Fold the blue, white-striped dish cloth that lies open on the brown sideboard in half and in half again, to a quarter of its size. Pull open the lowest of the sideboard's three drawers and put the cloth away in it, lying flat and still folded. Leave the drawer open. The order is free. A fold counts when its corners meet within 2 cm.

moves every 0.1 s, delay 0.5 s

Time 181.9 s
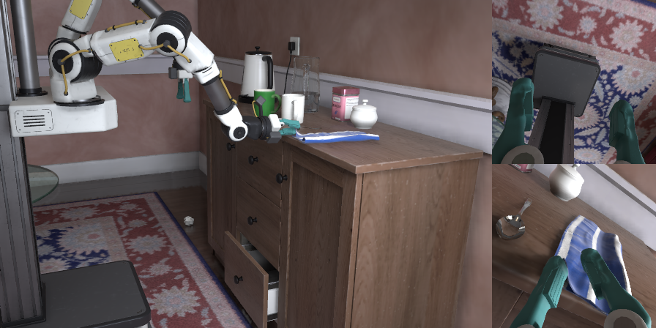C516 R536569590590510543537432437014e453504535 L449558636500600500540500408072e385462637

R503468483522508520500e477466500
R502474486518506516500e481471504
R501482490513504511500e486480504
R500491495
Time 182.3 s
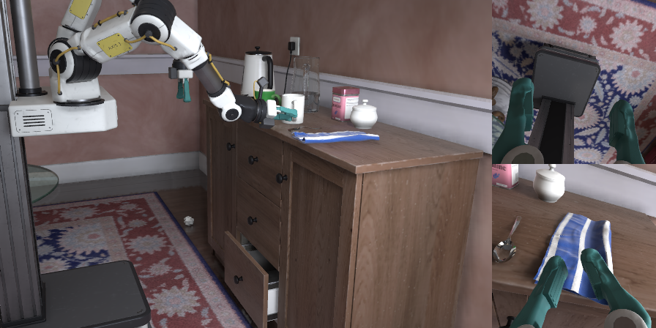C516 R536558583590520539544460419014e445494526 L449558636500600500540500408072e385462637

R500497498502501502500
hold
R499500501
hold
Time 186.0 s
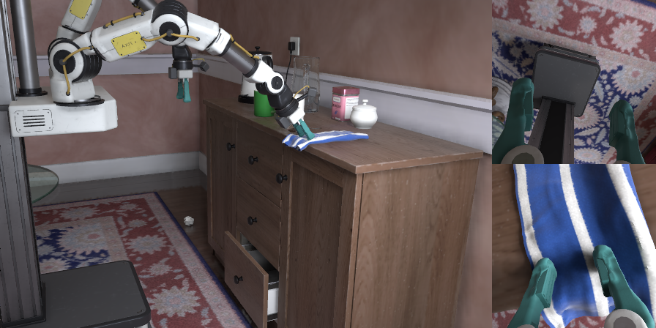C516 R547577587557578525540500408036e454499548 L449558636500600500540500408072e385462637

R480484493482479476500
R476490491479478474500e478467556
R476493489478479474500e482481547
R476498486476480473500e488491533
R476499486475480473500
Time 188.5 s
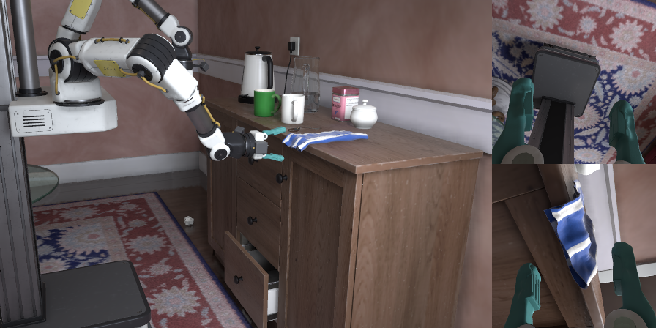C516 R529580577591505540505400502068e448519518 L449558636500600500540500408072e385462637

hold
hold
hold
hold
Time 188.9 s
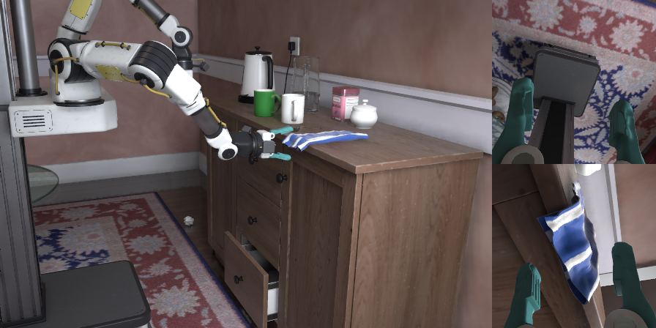C516 R538580581591505541505400502068e449526519 L449558636500600500540500408072e385462637

R499500501500500500460
R499500501500500500460
R499500501500500500460
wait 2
R499500500500500500460
R499500500500500500472
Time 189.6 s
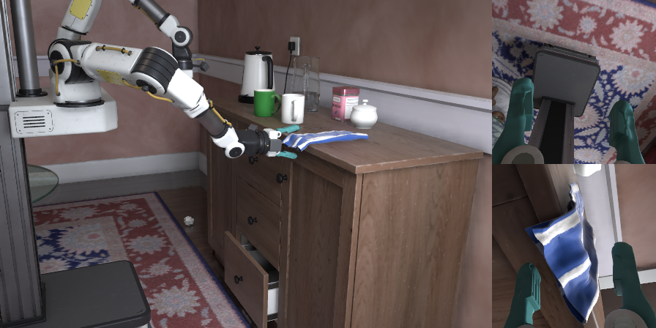C516 R539580581591506541505400502068e449526519 L449558636500600500540500408072e385463637

hold
hold
hold
hold
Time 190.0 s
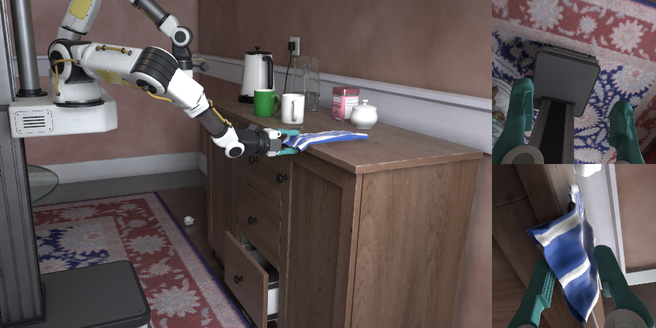C516 R539580582591506541505400502028e449526519 L449558636500600500540500408072e385463637

hold
hold
hold
hold
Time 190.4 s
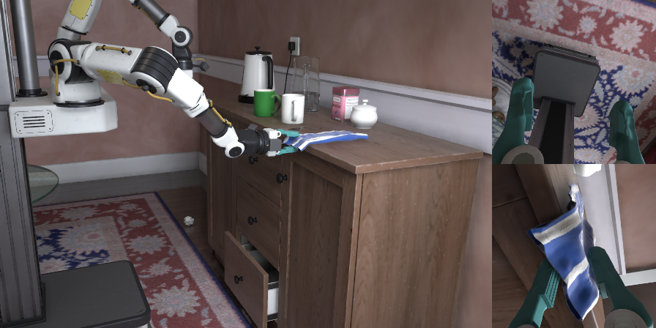C516 R539580581591506541505400502007e449526519 L449558636500600500540500408072e385463637

hold
R499493499497500507500
R498486499493500514500
R495481499491500519500
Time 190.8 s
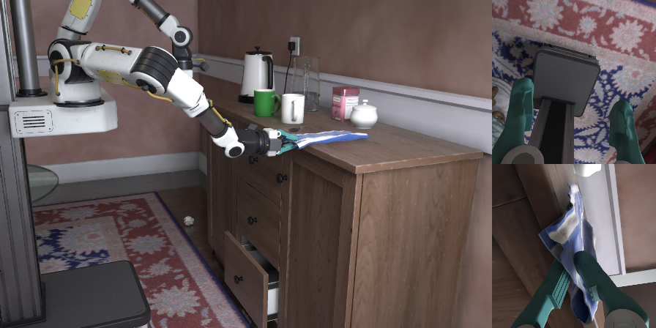C516 R539579581591506541505400502002e449526519 L449558636500600500540500408072e385463637

R493481499491500520500
R491482500491499521500e494424536
R488480498489500525500e488413560
R485474493487501529500e478420562
R481470491486502533500
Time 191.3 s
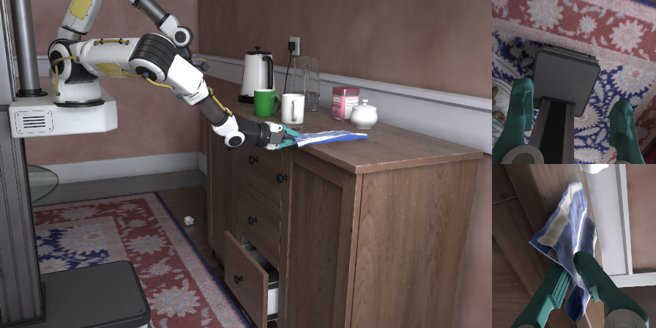C516 R538575581589523539521403510002e448513520 L449558636500600500540500408072e385463637

R480472491485501534500e477466523
R494481497486501532500e497494512
R513493504487501529500e521522510
R526501510489500524500e535541513
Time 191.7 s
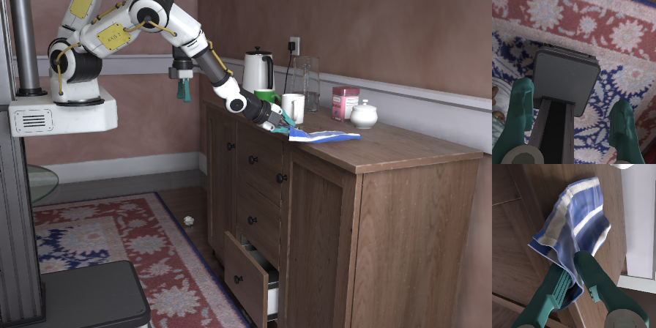C516 R534567580575556534551417523002e444484537 L449559636500600500540500408072e385462637

R529504512491500520500e537553521
R524504510493501515500e533556528
R517503508495501511500e523552531
R512502506496500507500
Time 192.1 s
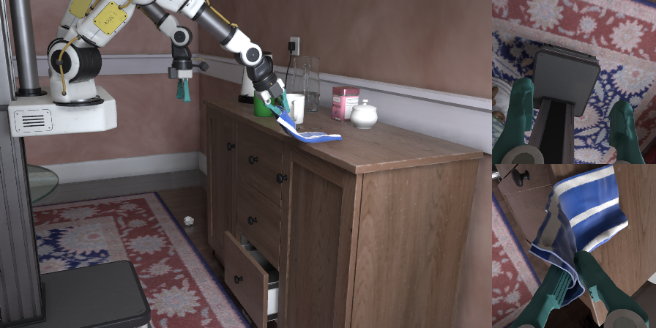C516 R533559579539590517583457537002e443480544 L449558636500600500540500408072e385462637

R506503503497500505500
hold
hold
hold
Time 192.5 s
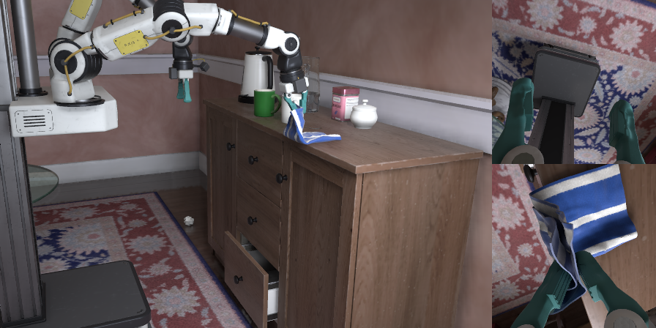C516 R542560583521597509589477539002e456502554 L449559636500600500540500408072e385462637

hold
hold
hold
hold
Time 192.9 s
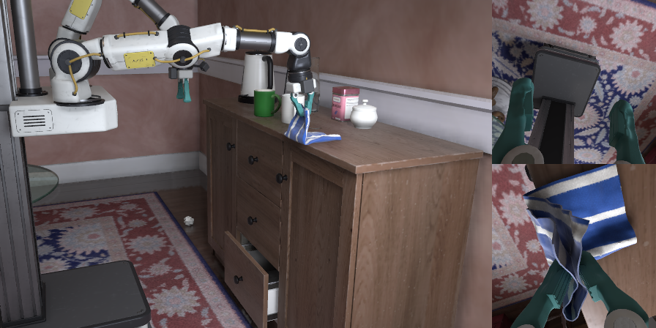C516 R544561584517598507590482540002e458514563 L449558636500600500540500408072e385462637

hold
hold
hold
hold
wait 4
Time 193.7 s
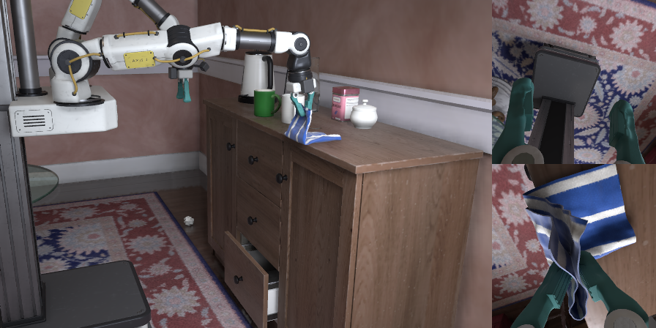C516 R544561584517598507590482540002e458514563 L449558636500600500540500408072e385462637

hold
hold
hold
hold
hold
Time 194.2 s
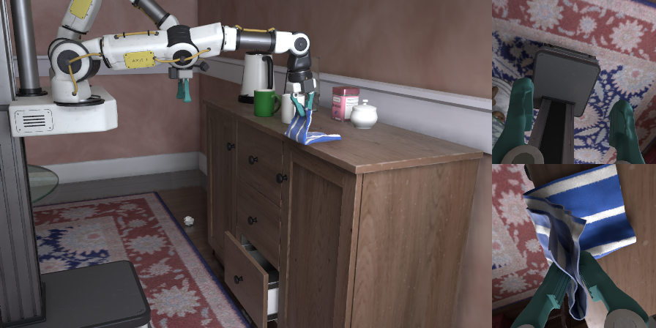C516 R544561584517598507590482540002e458514563 L449558636500600500540500408072e385462637

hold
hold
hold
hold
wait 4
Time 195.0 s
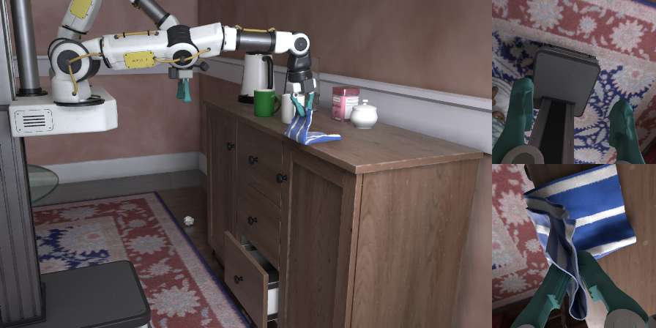C516 R544561584517598507590482540002e458514563 L449558636500600500540500408072e385462637

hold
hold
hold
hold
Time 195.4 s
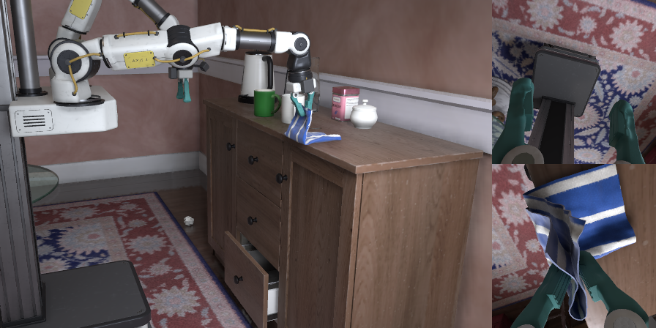C516 R544561584517598507590482540002e458514563 L449558636500600500540500408072e385462637

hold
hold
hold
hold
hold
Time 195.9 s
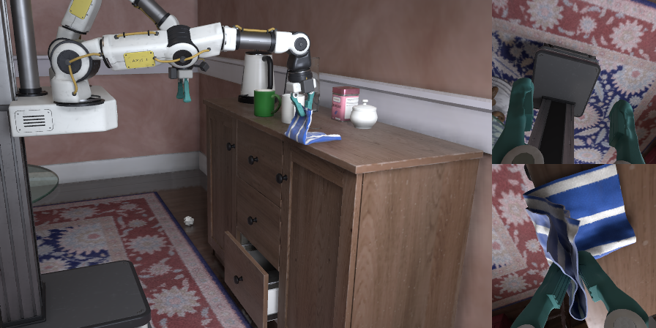C516 R544561584517598507590482540002e458514563 L449558636500600500540500408072e385462637

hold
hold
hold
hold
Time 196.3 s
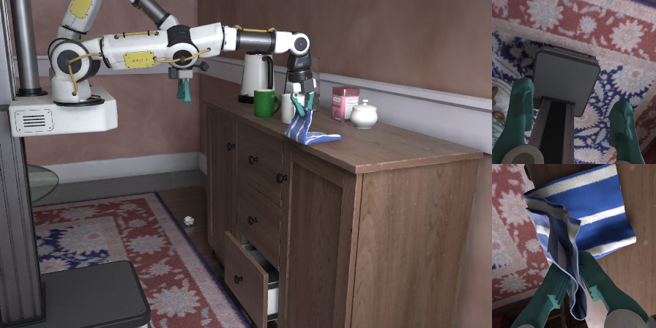C516 R544561584517598507590482540002e458514563 L449558636500600500540500408072e385462637

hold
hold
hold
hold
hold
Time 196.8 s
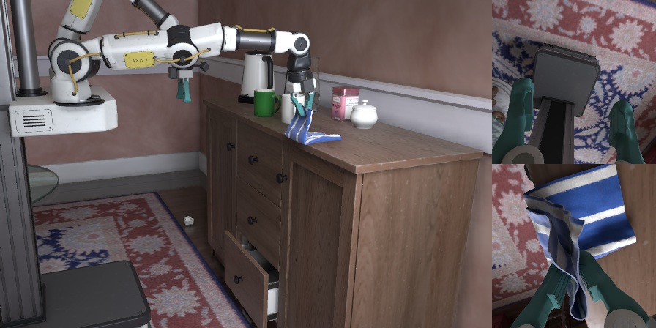C516 R544561584517598507590482540002e458514563 L449558636500600500540500408072e385462637

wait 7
R505504503502500496500
R512509507504500490500
R519514511506500484500
R523516512508500480500
R524520512508500482500
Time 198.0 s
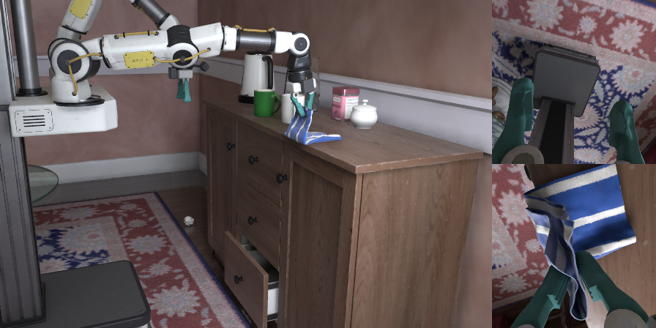C516 R544561584517598507590481540002e458514563 L449558636500600500540500408072e385462637

R521522511507500486500
R515520508504500492500
R509515505
R503509502
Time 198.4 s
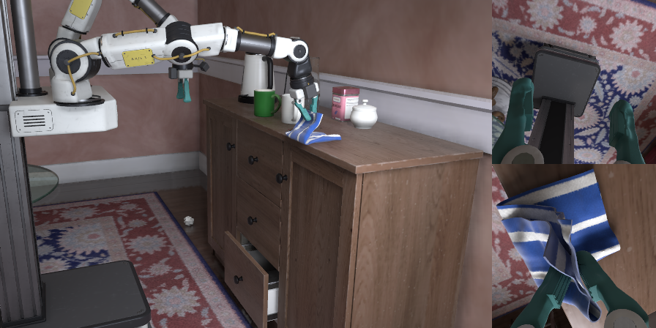C516 R551566587534593514585463538002e458511559 L449558636500600500540500408072e385462637

hold
hold
hold
hold
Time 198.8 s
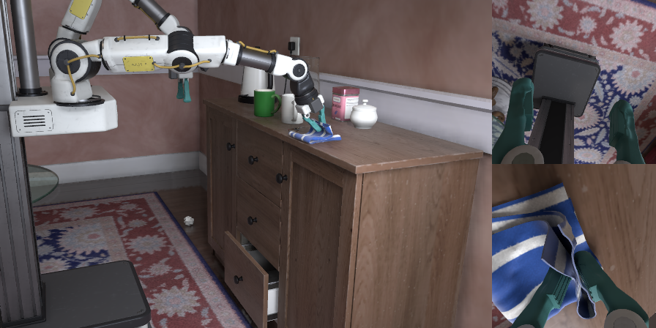C516 R558573591545587520580451535002e459521561 L449558636500600500540500408072e385462637

hold
R497500501
hold
hold
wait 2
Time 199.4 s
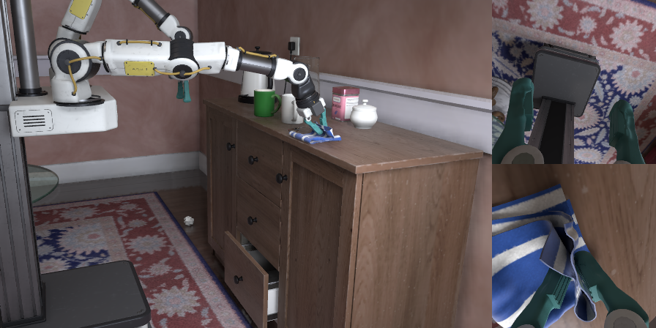C516 R559574591545587520580450535002e459522563 L449558636500600500540500408072e385462637

R498500500
hold
hold
hold
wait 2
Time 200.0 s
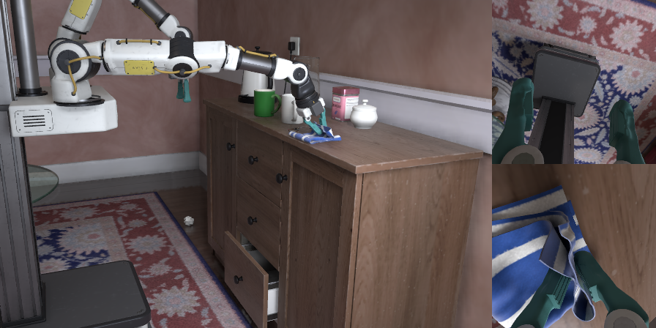C516 R558574591545587520580451535002e459521562 L449558636500600500540500408072e385462637

hold
hold
hold
hold
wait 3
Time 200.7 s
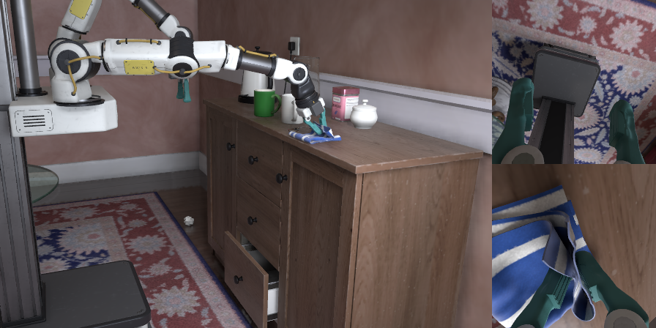C516 R558574591545587520580450535002e459521562 L449558636500600500540500408072e385462637

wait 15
R498500500500500499528
hold
hold
hold
hold
hold
hold
hold
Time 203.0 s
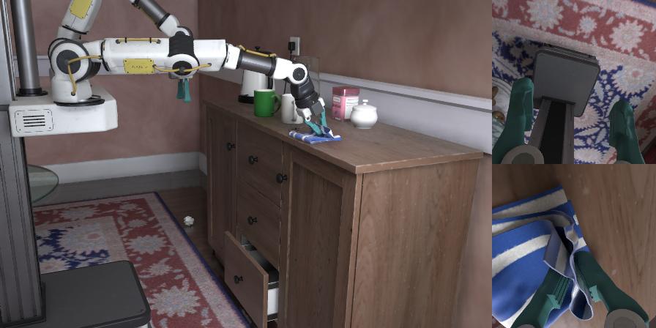C516 R558574591546587520579450535002e459520561 L449558636500600500540500408072e385462637

hold
hold
hold
R504491502502500494514
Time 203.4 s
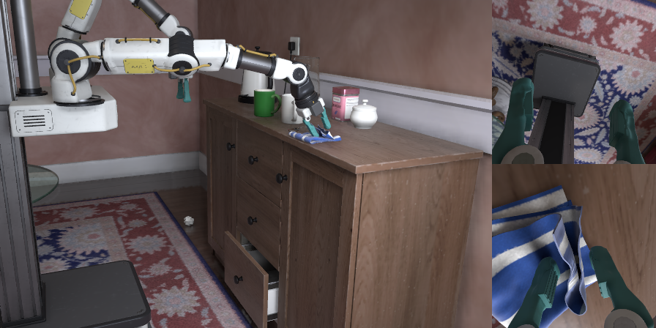C516 R558574591546587520579450535030e459520561 L449558636500600500540500408072e385462637

R509483504505502489500
R506476502510513490500
R499476499516525495500
R493478494519534500500
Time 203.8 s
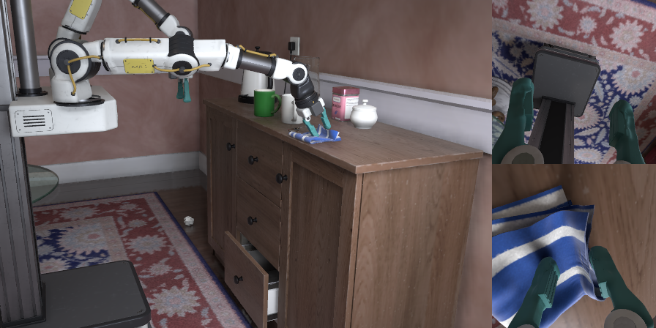C516 R558574591546587520579450535030e459520561 L449558636500600500540500408072e385462637

R489482492519538504500
R488484492519539506500
R487484493520539506500
R487484493520539506500
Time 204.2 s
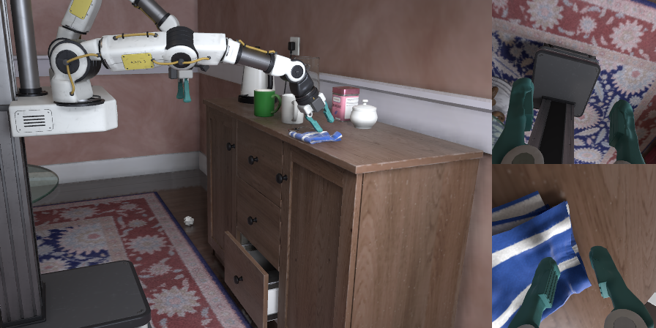C516 R561567592558579522576439520041e457509555 L449558636500600500540500408072e385462637

R488485493519539506500e493486506
R492491495519540505500
R495497497518540504500
R499502500517540503500
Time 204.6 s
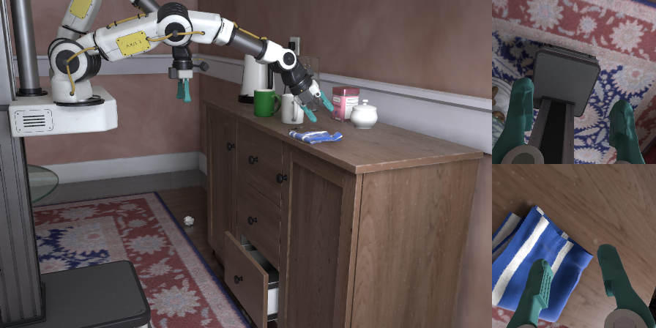C516 R557560588562577512575445463044e453496558 L449558636500600500540500408072e385462637

R501504501516541502500
R501505501515541501500
R501505501515540501500e509531513
R500505501512532501500e508533509
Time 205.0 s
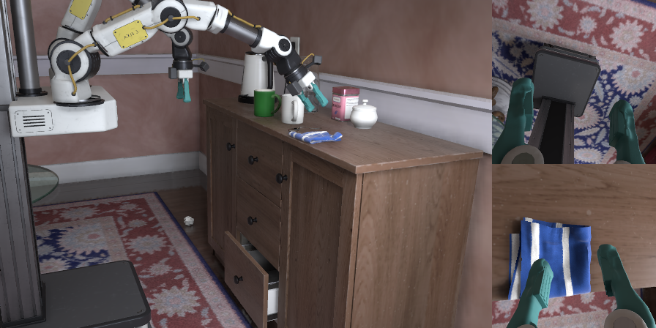C516 R554555586559581499544467416044e451493562 L449558636500600500540500408072e385462637

R500504499509523501500
R498502500505512500500
hold
hold
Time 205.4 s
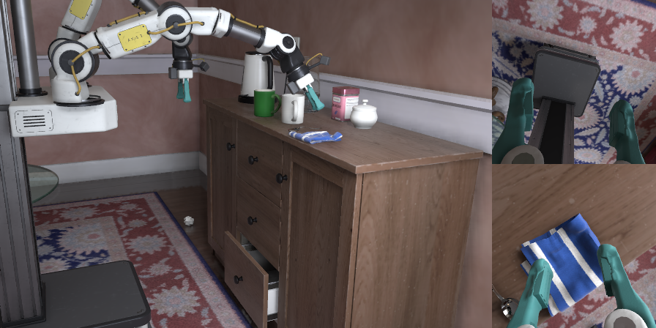C516 R555556586551585485484492402044e454503569 L449558636500600500540500408072e385462637

hold
hold
R500504502499493498460
R500507504499486496460
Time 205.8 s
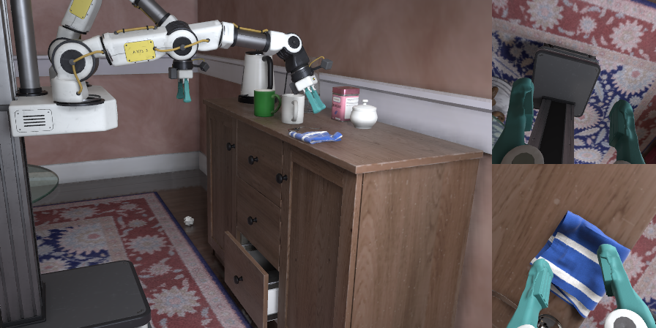C516 R555557586546587482463500407044e456510571 L449558636500600500540500408072e385462637

R500510506500478494460
R500512509500473493460
R501513510500470492477
R501513510500470491500
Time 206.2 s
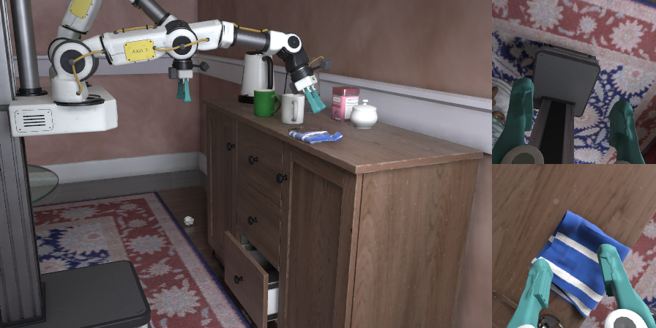C516 R555558586548586483466500406044e456509570 L449558636500600500540500408072e385462637

R501511508500475493500
R500507506500482495500
R500504504500491497500
hold
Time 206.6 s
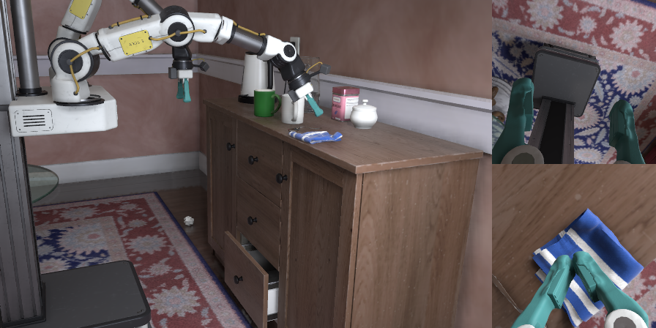C516 R556562589558581501501501400000e455500562 L449558636500600500540500408072e385462637

hold
hold
hold
hold
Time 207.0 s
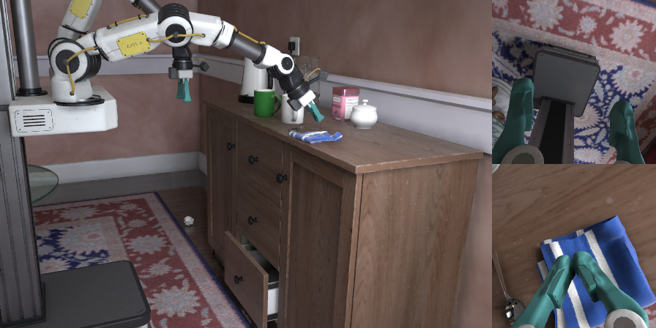C516 R557565592562577517526500404000e455501556 L449558636500600500540500408072e385462637

hold
R499500499
hold
R499501500
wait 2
R502502505500499500500
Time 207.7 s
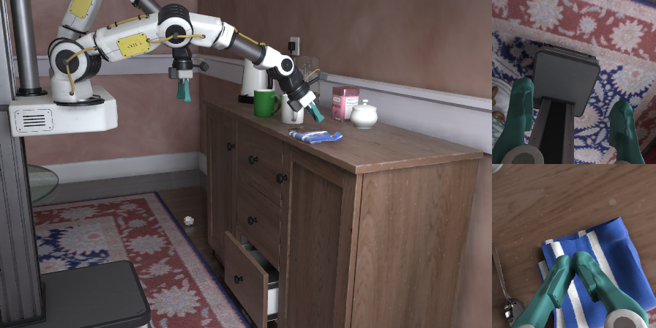C516 R557566592562577517527500404000e455501556 L449558636500600500540500408072e385462637

R506504510
R510508515
R513510519
R514512519
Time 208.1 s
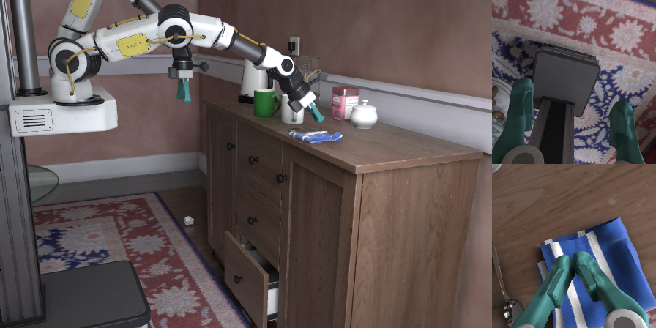C516 R557566592562577517527500404000e455501556 L449558636500600500540500408072e385462637

R512512518
R506510511
R501506504e496523517
hold
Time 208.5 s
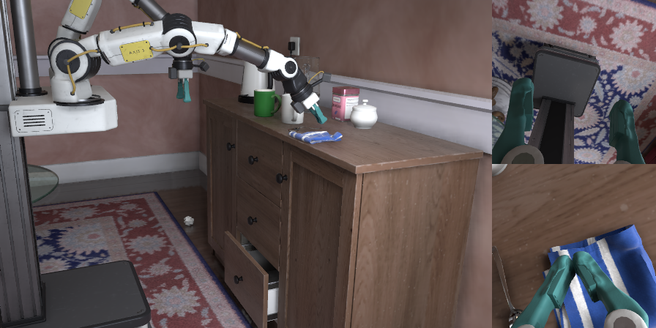C516 R561568597561577518528500404000e458511561 L449558636500600500540500408072e385462637

hold
hold
R498501500
hold
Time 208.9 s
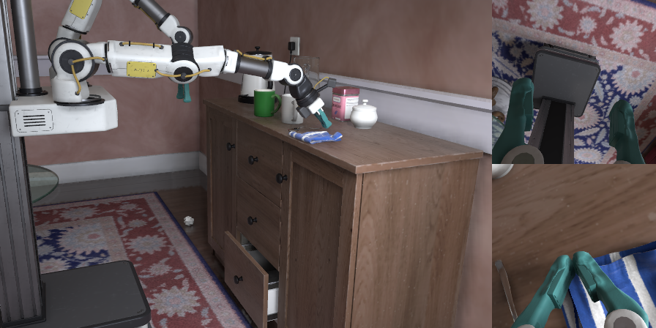C516 R565572602561577517527500404000e457527571 L449558636500600500540500408072e385462637

hold
R501503501501500494500
R501506502503500489500
R499506500503500491500
hold
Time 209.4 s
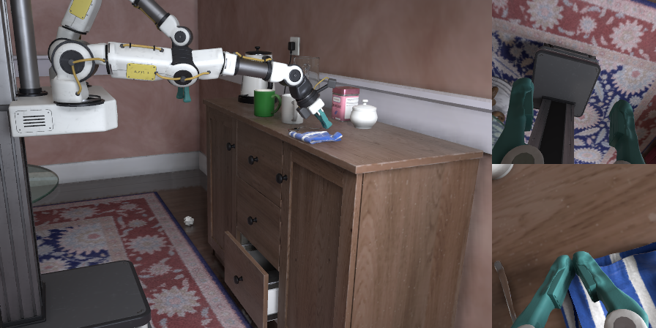C516 R565572602562577517528500404000e457528572 L449558636500600500540500408072e385462637

hold
hold
hold
R499501500
